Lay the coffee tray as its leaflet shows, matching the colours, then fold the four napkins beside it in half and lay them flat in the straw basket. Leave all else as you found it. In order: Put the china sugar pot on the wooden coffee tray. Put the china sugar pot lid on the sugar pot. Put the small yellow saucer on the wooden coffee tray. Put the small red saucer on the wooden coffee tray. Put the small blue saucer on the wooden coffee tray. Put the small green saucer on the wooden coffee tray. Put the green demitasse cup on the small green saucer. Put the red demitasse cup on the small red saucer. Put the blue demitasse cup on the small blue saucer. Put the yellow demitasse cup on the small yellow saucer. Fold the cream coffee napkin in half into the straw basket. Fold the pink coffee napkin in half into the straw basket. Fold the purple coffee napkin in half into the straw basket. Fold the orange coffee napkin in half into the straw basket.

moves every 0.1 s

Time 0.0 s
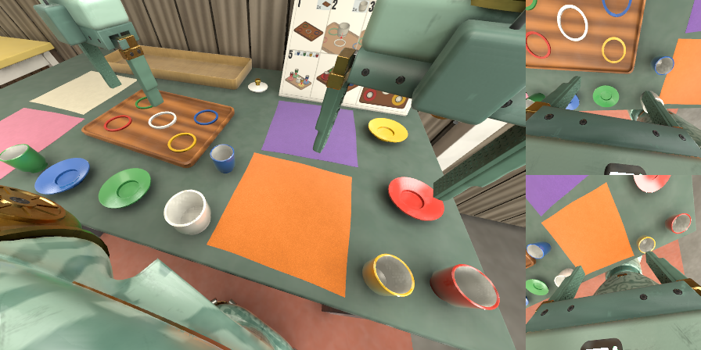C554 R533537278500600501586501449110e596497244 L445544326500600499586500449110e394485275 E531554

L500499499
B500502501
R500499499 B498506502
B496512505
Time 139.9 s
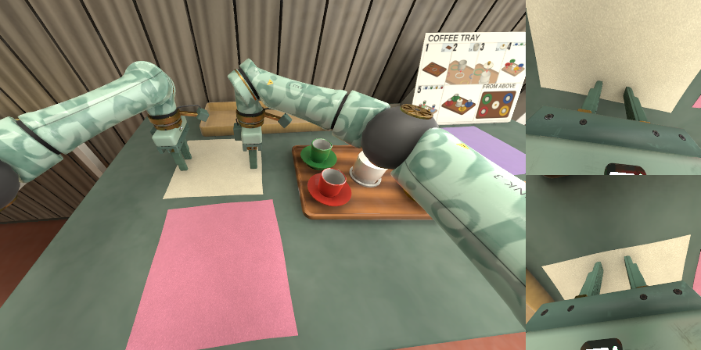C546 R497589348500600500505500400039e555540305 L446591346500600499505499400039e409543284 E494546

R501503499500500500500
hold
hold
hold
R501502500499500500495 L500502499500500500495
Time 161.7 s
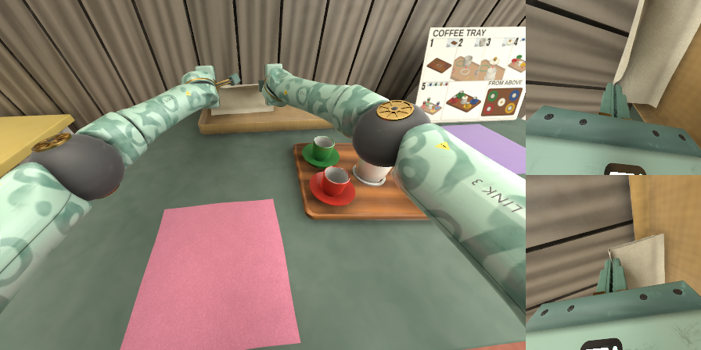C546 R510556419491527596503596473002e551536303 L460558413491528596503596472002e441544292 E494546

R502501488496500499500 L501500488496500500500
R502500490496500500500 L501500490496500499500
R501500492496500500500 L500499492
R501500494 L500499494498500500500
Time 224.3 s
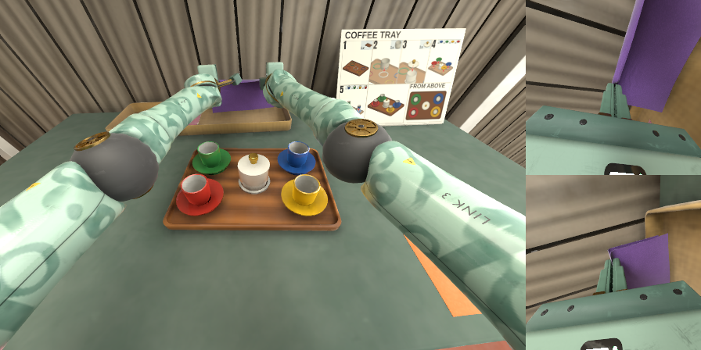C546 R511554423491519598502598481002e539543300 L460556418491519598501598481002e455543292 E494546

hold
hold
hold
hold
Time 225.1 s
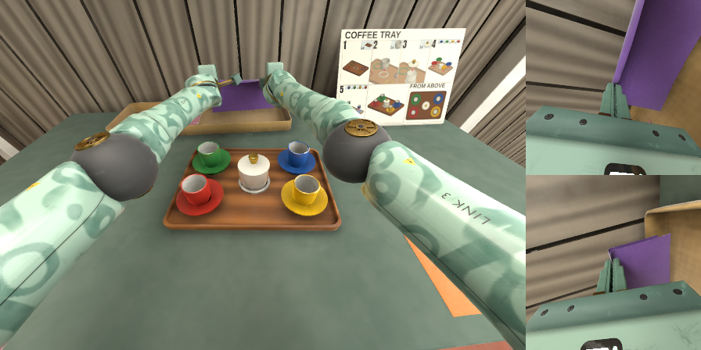C546 R511554423491519598502598481002e539543300 L460556418491519598501598481002e455543292 E494546

hold
hold
hold
hold
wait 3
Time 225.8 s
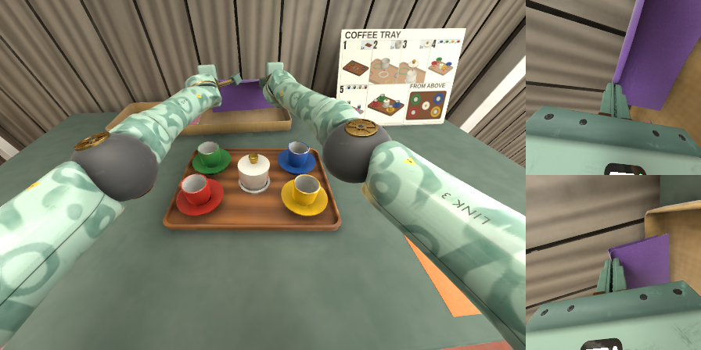C546 R511554423491519598502598481002e539543300 L460556418491519598501598481002e455543292 E494546

R500504498498500501500e510498504 L500501498499500500500e489501501
R499509496495500501500e521493507 L500503495496500501500e477503502
R500509490491500500500e531483509 L501505490492500500500e469502502
R503509484487500499500e534476508 L501505484488500499500
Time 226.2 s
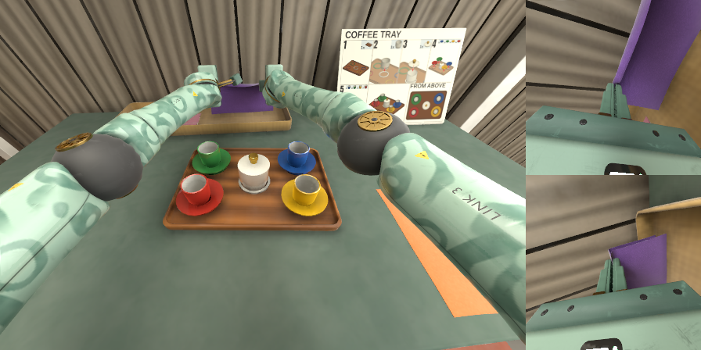C546 R510557421491526596501597474002e547539302 L460558415490525596501597475002e447543292 E494546

R504507480486500499500 L501505481486500499500
R503508480486500499500 L502506481486500499500
R502508482487499499500 L502507482488501499500
R501507484489499499500 L501506485490501499500
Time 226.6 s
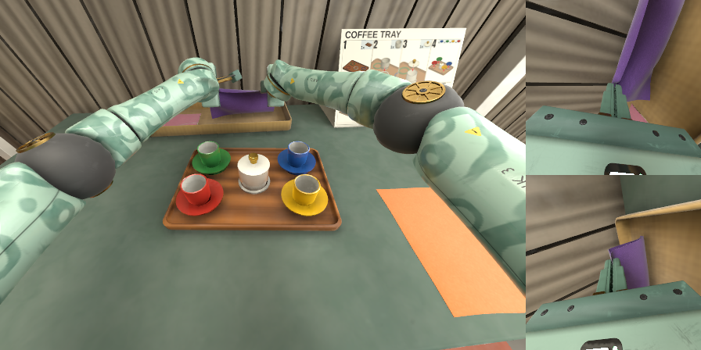C546 R512561413491544589502590456002e556531304 L461561408491544589502590456002e437543292 E494546

R500505487491500499500 L501505488492500499500
R501503490494500499500 L502504490493500500500
R500502494497499500500
R500500497 L500500498
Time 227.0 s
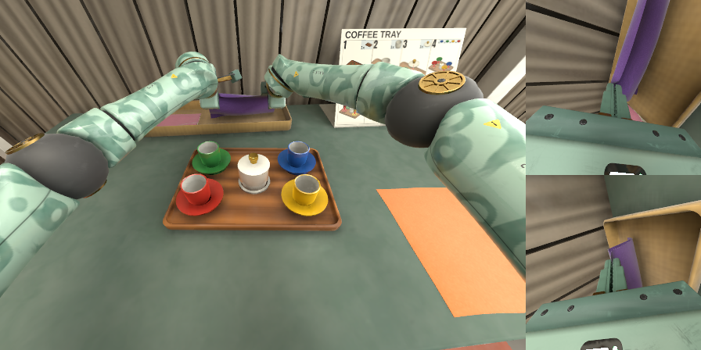C546 R512563409491552585503585448002e559529304 L462563404491552585503585448002e436543292 E494546

R500499499499500500500
hold
hold
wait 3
L499499500
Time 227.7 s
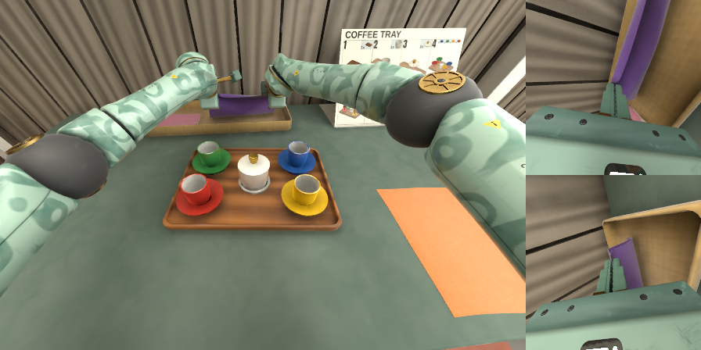C546 R512563409491553584503585447002e559529304 L462563404491552585503585448002e436543292 E494546

hold
hold
hold
R505501498 L504501498499499499500
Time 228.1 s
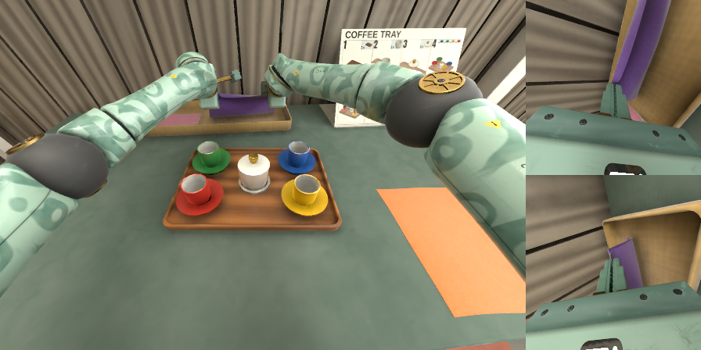C546 R512563409491553584503585447002e559529304 L461563404491552585503585448002e436543292 E494546

R509504498 L507504497
R508506499 L507506498
R501506501501501499500 L502507500
R492504504503501499500 L492505503502500500500
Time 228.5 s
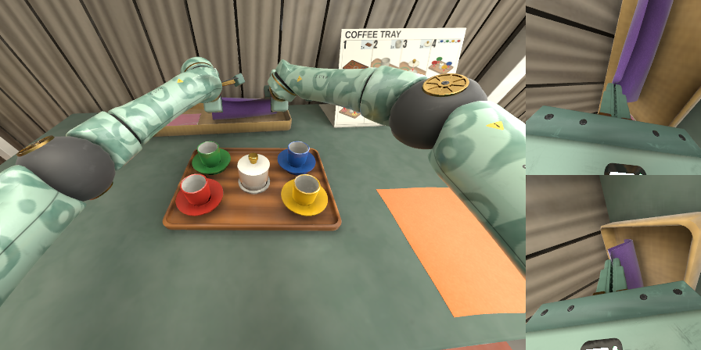C546 R514566409491553585503585447002e561530304 L463566404491553584504585447002e438544292 E494546

R484501506504500500500 L484502506504500500500
R482499506504500500500 L481500507505500500500
R483498505504500500500 L483499506504500500500
R485498505504500500500 L485499504503500500500
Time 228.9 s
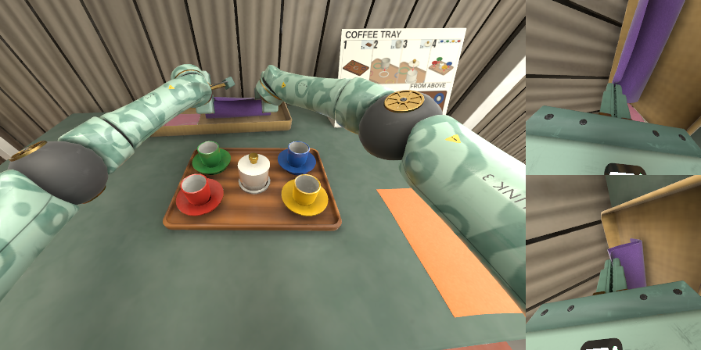C546 R506566412491547588504588453002e551534303 L455567407491548587504588452002e434546292 E494546

R488499505504500500500 L488499504503500501500
R490499504 L490500503503500500500
R492498502502500500500 L492500502502499500500
R496499500
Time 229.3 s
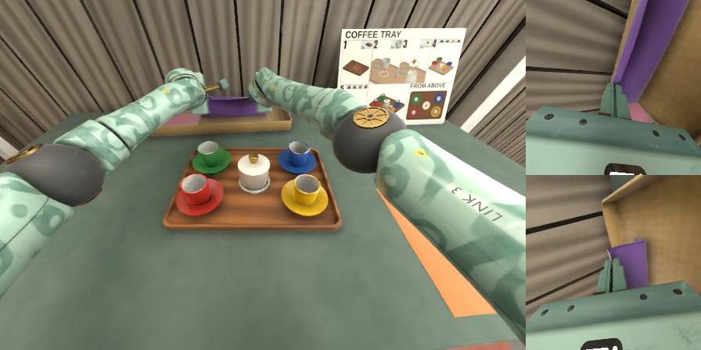C546 R502566414491545589504590456002e542538301 L451567408490545589504589455002e433547291 E494546

R500499500
hold
hold
hold
hold
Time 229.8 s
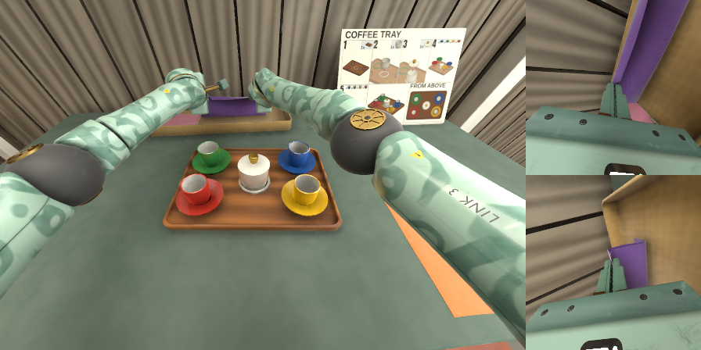C546 R502566414491544589504590456002e541539301 L451567408490545589504589455002e433547291 E494546

R500501493497500500500 L500502494497500499500
R502504487493500500500 L501505488493501499500
R504505481489500499500 L503507482489501499500
R505508477486500498500 L504509478486500499500
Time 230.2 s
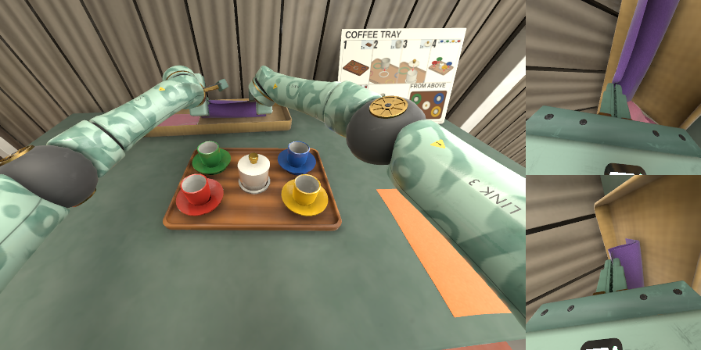C546 R503568409491553585504585448002e548534302 L452570404492553584505585447002e429547291 E494546

R505510477484500498500 L503511478485500498500
R504511479484500498500 L503512480485501498500
R503512482485500498500 L503513483485501499500
R502511486486500499500 L503512486486500499500
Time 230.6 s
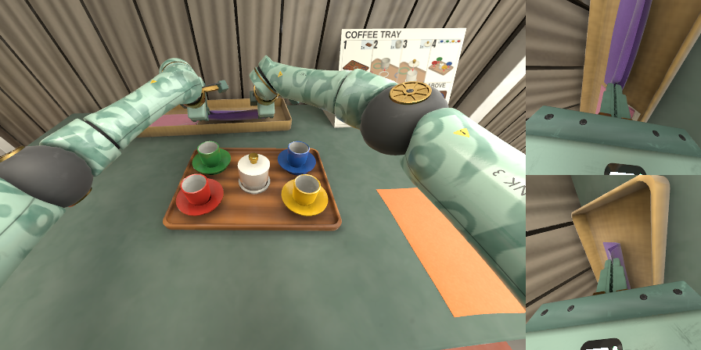C546 R504573401493570571506571430002e550531303 L454575395494571570506571430002e429547291 E494546

R502510488488500499500 L502510489488500499500
R502508490490500499500 L502509491490500499500
R502506493492500499500 L502507492492500499500
R502504495494500499500 L501505494494500500500
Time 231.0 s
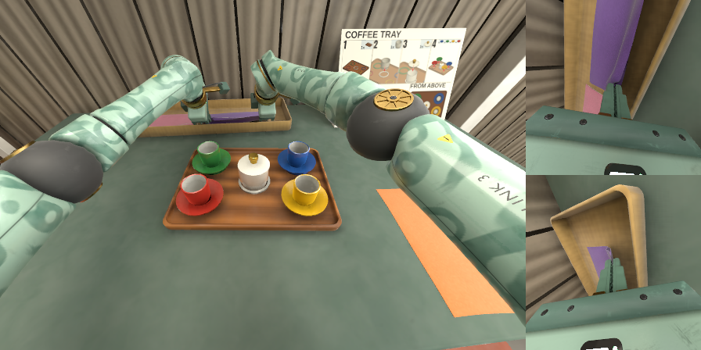C546 R505578397494581558507559419002e545534302 L455580391495581559507559420002e433545292 E494546

R500502496 L500502496496500500500
hold
hold
hold
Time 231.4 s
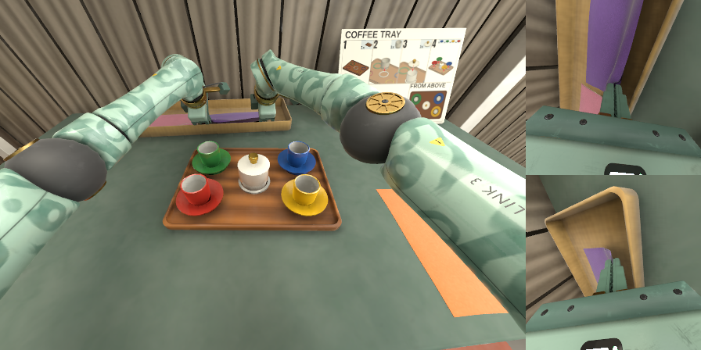C546 R505578396494582556508557418002e543534301 L455580390495583556507556417002e434545292 E494546

R501498499498500500500 L500499498497499500500
R501499497496500500500e470509490 L500499495494499500500
Re476507491 L500498494493499500500
R501500497499500499500 L501498495494499500500
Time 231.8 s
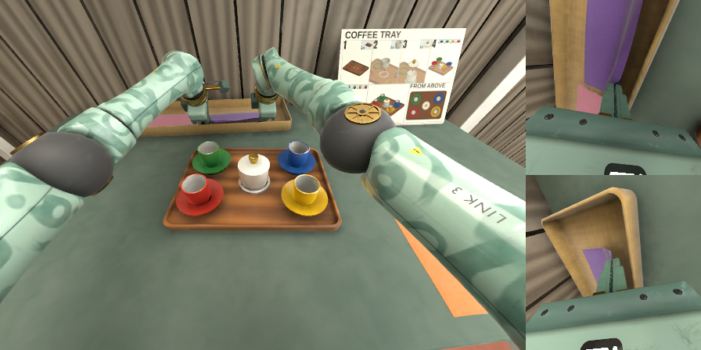C546 R505579395494584553508554416002e536537299 L455580389495587550509550414002e439542293 E494546

L501498497497499501500
L500499498
hold
hold
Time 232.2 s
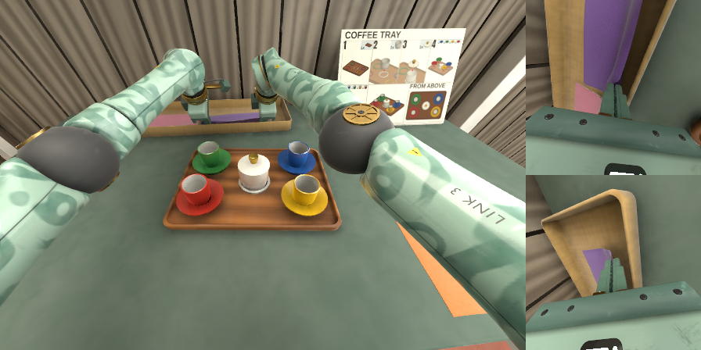C546 R505579395494585553508553416002e536536299 L455580389494588547509548413002e441541293 E494546

R500499500500500500511 L500499499500500500511
hold
R500499499
hold
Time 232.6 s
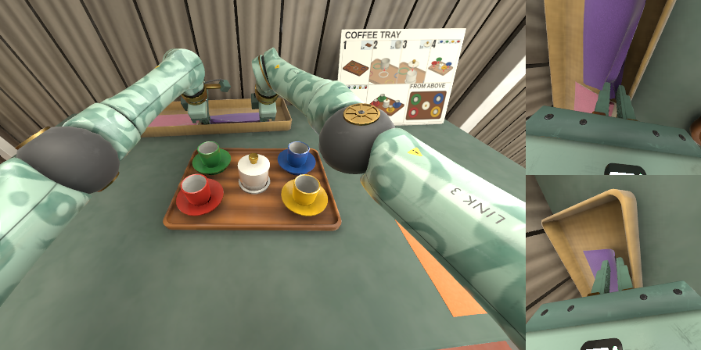C546 R505579395494585553508553416013e536536299 L455580389494588547509548413013e441541293 E494546

hold
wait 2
R500491497501500500500e526487508 L501492497502500500500
R501486491e544476513 L501485494504501500500
R503483486500500500507 L501482490504501499508e472501497
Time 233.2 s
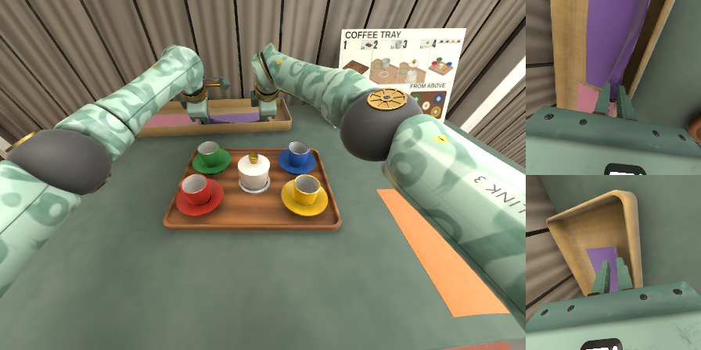C546 R505576394495584554508554416013e545531301 L455577387494587550508550414013e436542292 E494546

R503475480496500500500 L503476484500501499500
R505466474491500499512 L504467476494501499513
R508461469486500499500 L507461470488500499500
R509461466483500499509 L507461466484500499509
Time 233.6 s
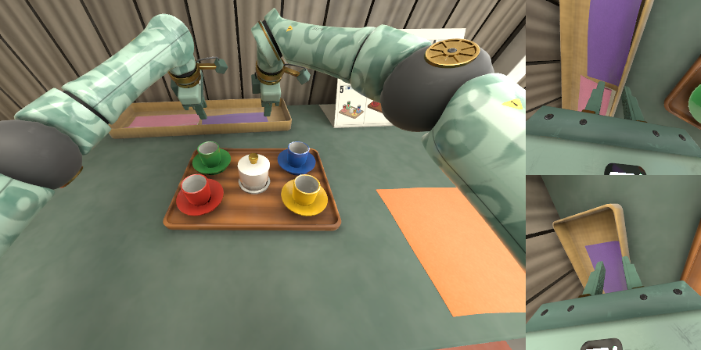C546 R507563383495590544509544411032e552520301 L457565378496590543509543410032e431536291 E494546

R509465462483500498500 L508466462483500498500
R509470458483500498500 L509471459483500498500
R510478456484501498500 L509478457484501499500
R509485457486500499500 L509484457486501499500
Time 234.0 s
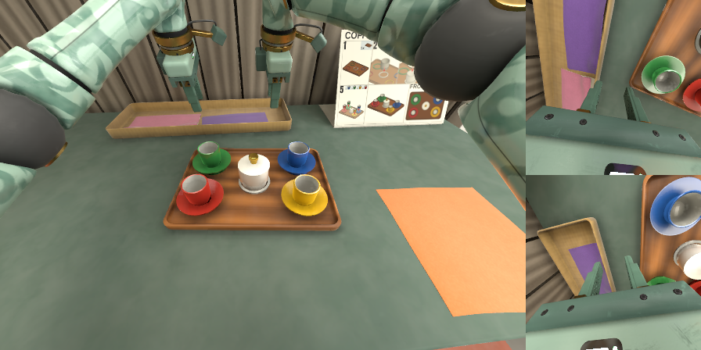C546 R511550366498598521509521403041e556509298 L461552361498598521509521403041e431528291 E494546

R508490461488500499500 L507490461488500499500
R507493466490500499500 L506493466490500499500
R506495472492500499500 L505495472492500499500
R504496478494500499500 L504495479493500500500
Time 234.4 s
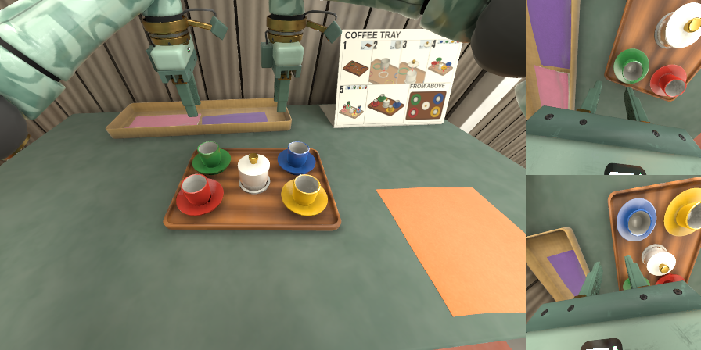C546 R514547352499600507510507401041e564503296 L464549346500600507509507401041e425523288 E494546

R502497487496500500500 L502497488
hold
hold
hold
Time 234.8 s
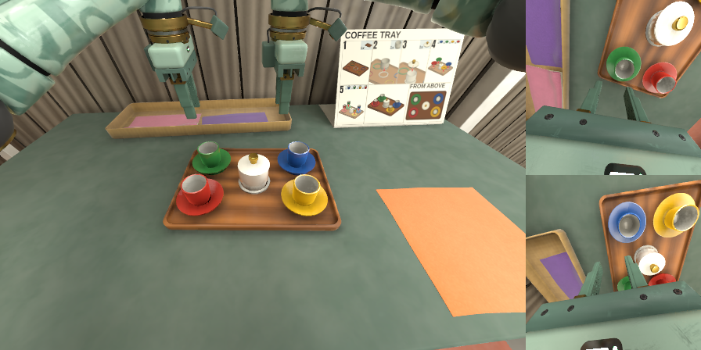C546 R515547349499600504510504401041e566502295 L464549344499600504509504401041e425521288 E494546

hold
hold
B500498500
B500491500
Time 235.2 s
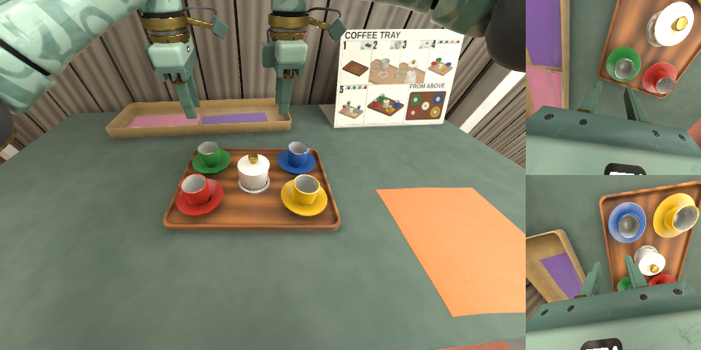C546 R515547349499600504510504401041e566503295 L464549344499600504509504401041e425521288 E494546

B500481500
L503499499500500500500 B499471500
B499462500
B499454500
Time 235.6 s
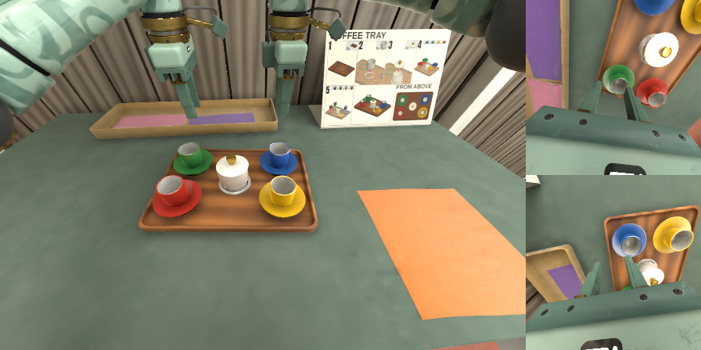C546 R515547349499600504510504401041e563503295 L464549343500600504509504401041e423522288 E494546

B499446500
B499441500
B499437500
B499434501
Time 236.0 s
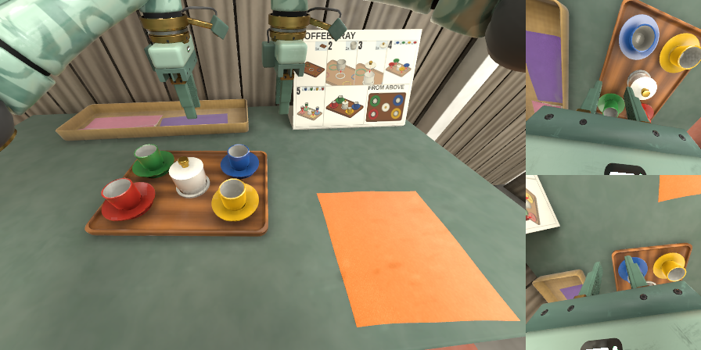C546 R515547349499600504510504401041e562503295 L464549343500600503509503401041e422522288 E494546

B499433501
B499435500
B499437500
B499441500
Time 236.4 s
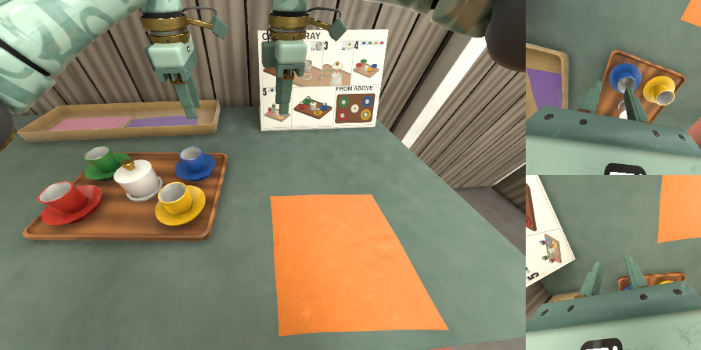C546 R515547349499600504510504401041e562503295 L464549343500600503509503401041e422521288 E494546

B499447500
B499453500
B500461500
B500471500
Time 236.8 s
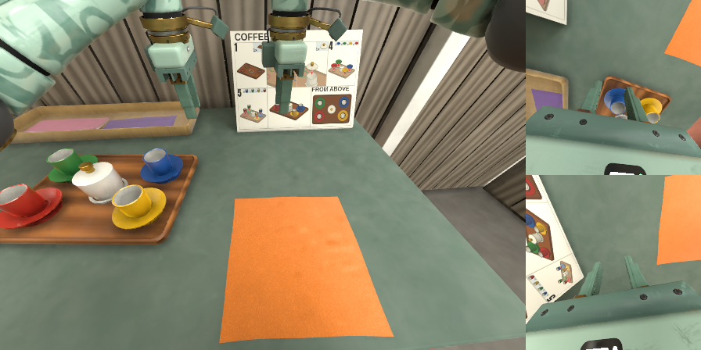C546 R515547349499600504510504401041e565503295 L464549343499600503509504401041e424522288 E494546

B500480500
L498499499 B500490500
hold
hold
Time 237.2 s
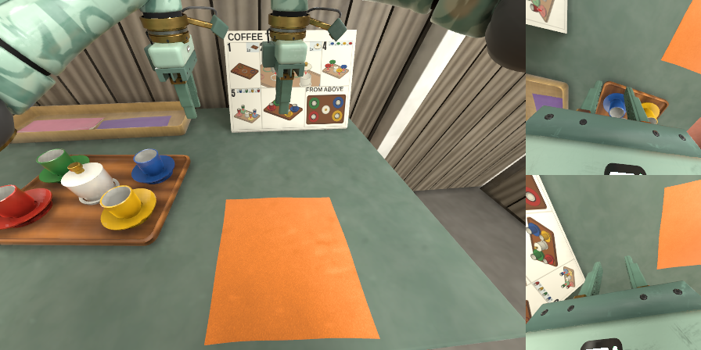C546 R515547349499600504510504401041e566503295 L464549344500600503509503401041e425521288 E494546

hold
hold
R505503489 L505502490
R509507478500501500500 L509507479500501500500e485498495
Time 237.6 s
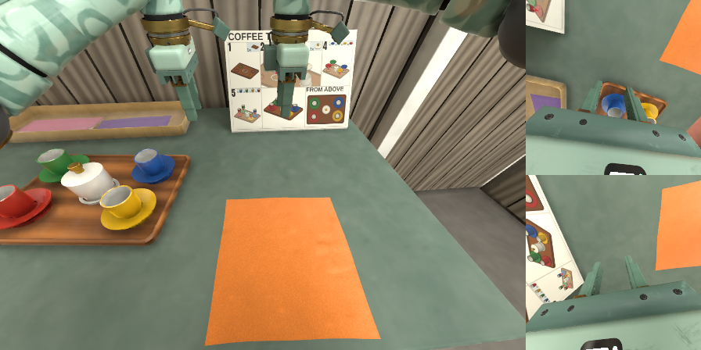C546 R516548345499600504510504401041e568502295 L466550341500600504509504400041e424522287 E494546

R514509469 L514510470e483497494
R517512462499501500500 L517511465499501500500
R519514458498502500500 L519513461498502500500
R519515457498502500500 L519515459
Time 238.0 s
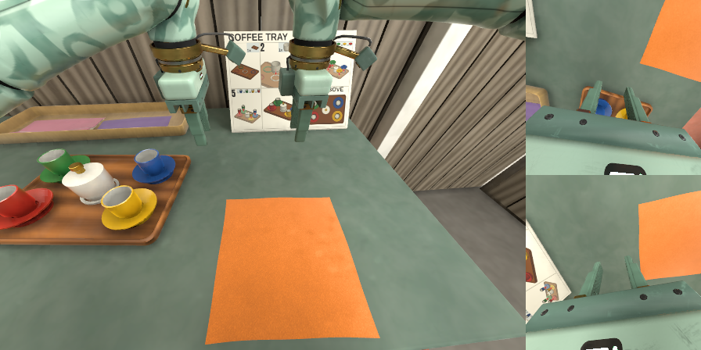C546 R523554330499600503507503400041e585502292 L473556326499600503507503400041e417522285 E494546

R519515457498502500500 L519515459499502499500
R520514455 L519514458499502499500
R520514455498502500500 L520515458498502500500e499505501
R519515456498502499500 L520515459e503506503
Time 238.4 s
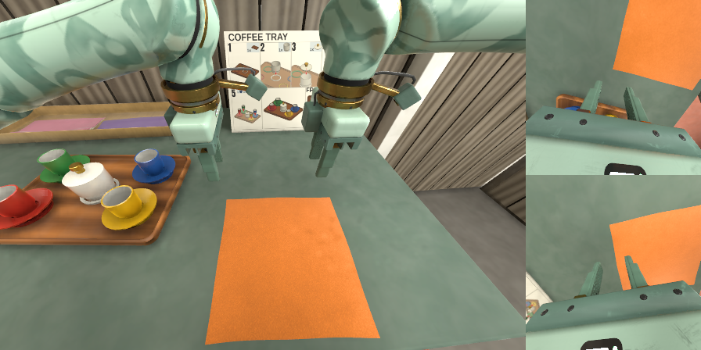C546 R532561311499600502505502400041e600505288 L482563308499600502504502400041e415523285 E494546

R518517457498502499500 L518517459498501500500
R516519457 L515519459498502499500
R512520460498501500500 L512520462
R508521465 L509521466
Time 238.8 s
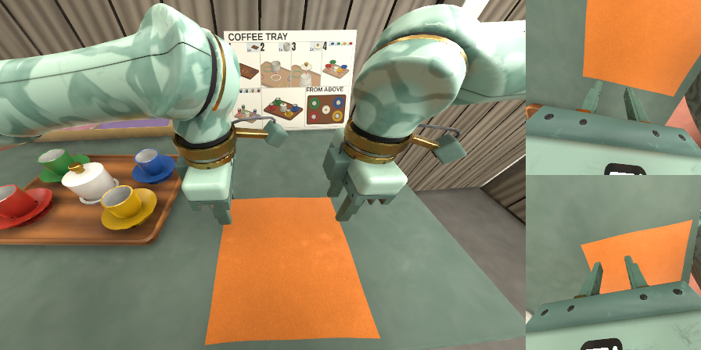C546 R538570293499600501503501400041e610510284 L488571291500600501503501400041e416525286 E494546

R505520470 L505521471
R503518475 L503518476
R502515480 L502514480
R502511485 L502511485e503509502
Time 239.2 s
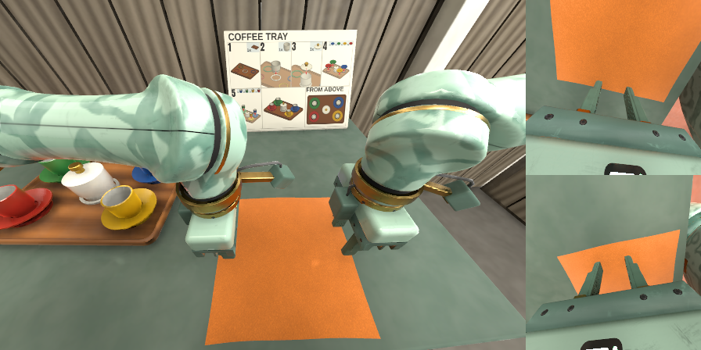C546 R539578283500600500503500400041e612514284 L489579281500600501503501400041e418529287 E494546

R501505491500500500500 L501506491e502508502
R500501497
hold
hold
hold
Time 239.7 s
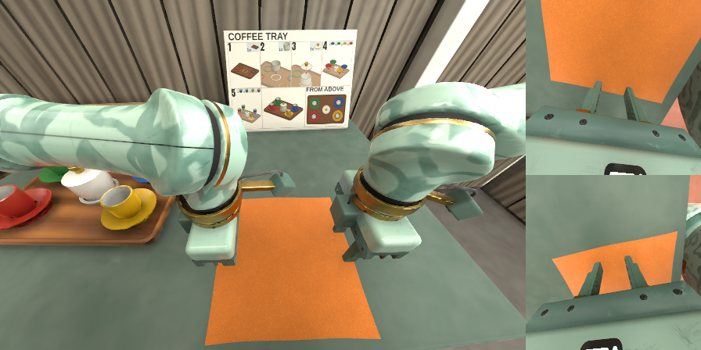C546 R540578282500600500503500400041e612515284 L489580280500600500503500400041e418531288 E494546

hold
L500500500
L501501500
hold
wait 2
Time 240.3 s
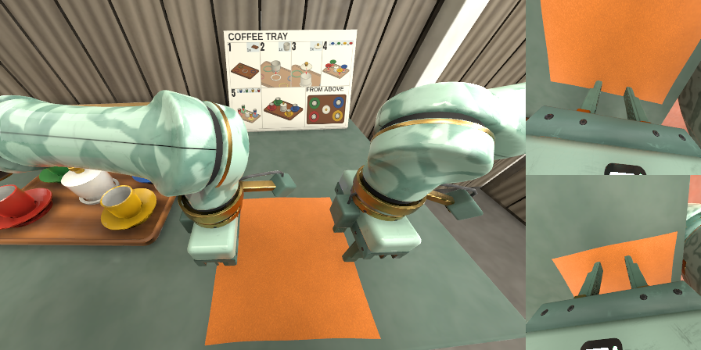C546 R540578282500600500503500400041e612515284 L490580280500600500503500400041e418531288 E494546

R500502500 L499502499
R500506500 L499505500
R500508499 L499507500
R500509499e500500501 L499509500
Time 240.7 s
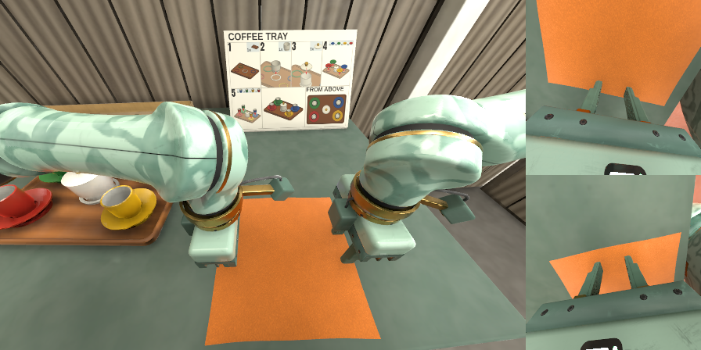C546 R540581282500600500503500400041e611516285 L489583280500600500502500400041e418533288 E494546

R500509500e498500501 L499509499
R500509500e501504502 L499509499
R500508500 L499508500
R501506500 L500507500
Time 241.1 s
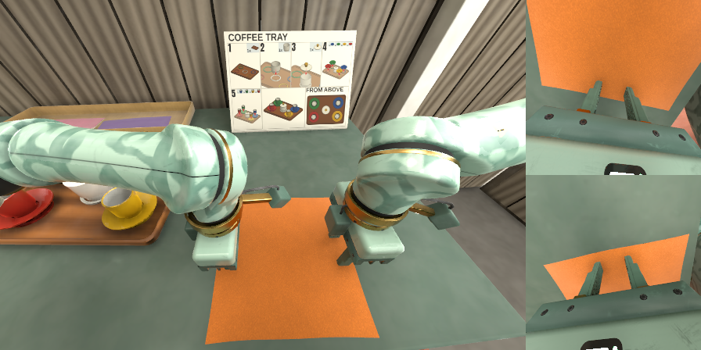C546 R539585283500600500503500400041e611518286 L489587280500600500502500400041e417537288 E494546

R500505499 L500505500
R500504499 L500504499
R500502500
hold
hold
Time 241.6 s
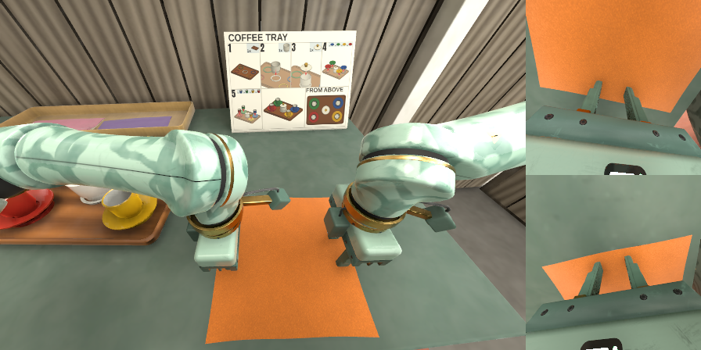C546 R540587283500600501503501400041e611518287 L489588281500600500502500400040e417538288 E494546

R500502500499500500495 L500502499500500500495
hold
R500502499500500500497 L500502500500500500497
hold
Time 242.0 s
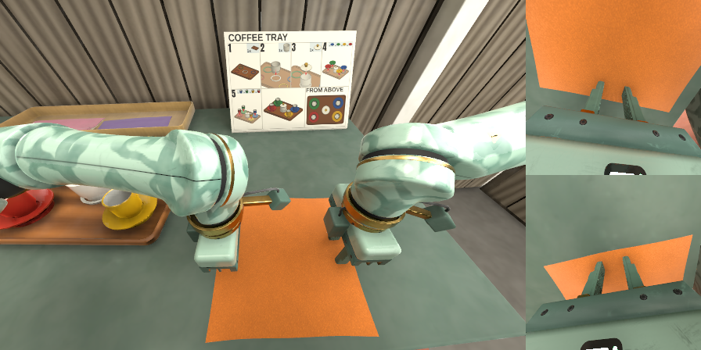C546 R540587283500600501503501400034e611518287 L489588280500600499502499400034e418538288 E494546

R500502499499500500500
hold
R500502499499500500495 L500501501501500500495
hold
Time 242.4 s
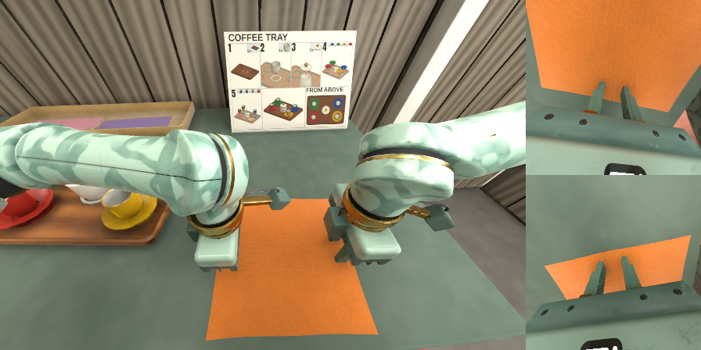C546 R540587283500600501503501400029e611518287 L489588280500600500503500400029e418538288 E494546

R500502498499500500497 L500502500501500500497
hold
L500502500500500500500
hold
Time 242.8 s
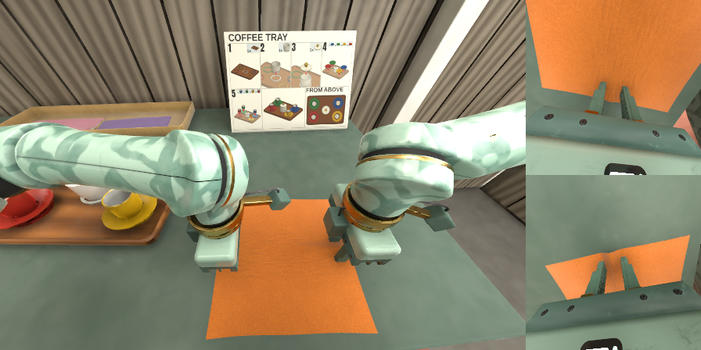C546 R539587283500600501503501400027e611518287 L489588280500600500503500400026e418538288 E494546

R501502499499500500495 L500501500500500500495
hold
hold
hold
R501502498500500500495 L500502500501500500495
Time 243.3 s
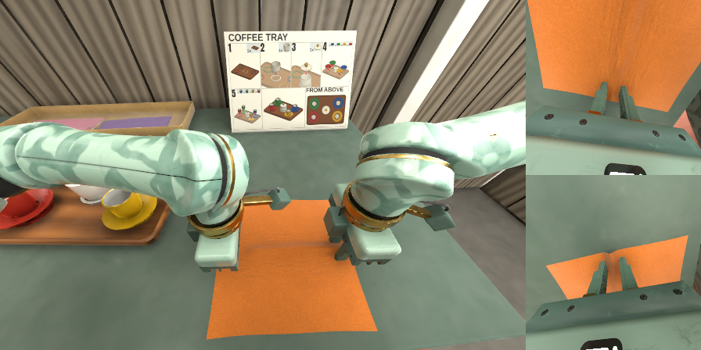C546 R540587283500600501503501400018e611518287 L489588280500600500503500400017e418538288 E494546

hold
R500502499499500500497 L500502500500500500497
hold
hold
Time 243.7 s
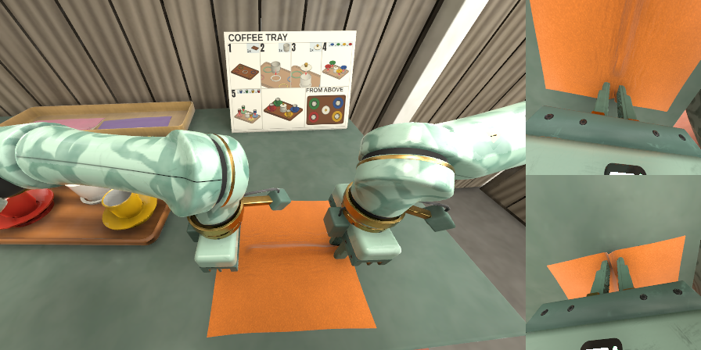C546 R539587283500600501503501400015e611518287 L489588280500600500503500400015e418538288 E494546

R501502499500500500496 L500501501500500500495
hold
R501502499499500500497
hold
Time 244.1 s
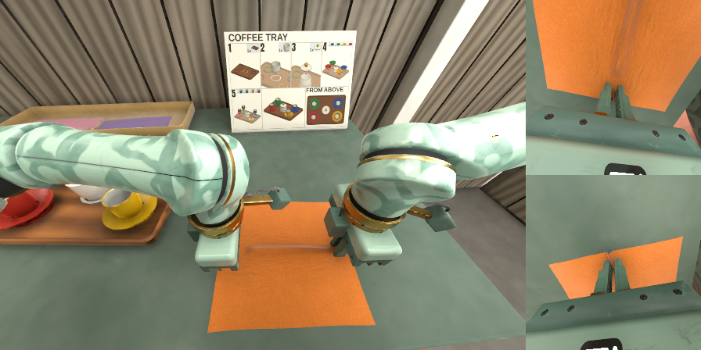C546 R540587283500600501503501400007e611519287 L489588280500600500503500400010e418538288 E494546

R500502499499501500503
R500502499500501500497 L499502500501500500497
R501502499500500500500
R501502500 L500501500500500500497
